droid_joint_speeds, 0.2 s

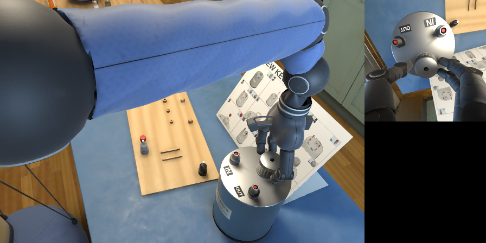R joints 112 27 -126 72 -72 26 52, 945 -292 255, -1 0 -100, 15 99 0, 62, tips 0 -43 177, 15 42 178, -15 42 178. Torso joints 785. Base. Camera 651 -658 845, 13 67 -73, 98 -19 0

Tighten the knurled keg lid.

[0.15, -0.10, -0.36, 0.04, 0.28, 0.22, -1.82, 0.59, 0.000, 0.000, 0.000, 0.000, 0.000, 0.000, 0.000, 0.000, 0.000, 0.002, 0.000, 0.000, 0.00]
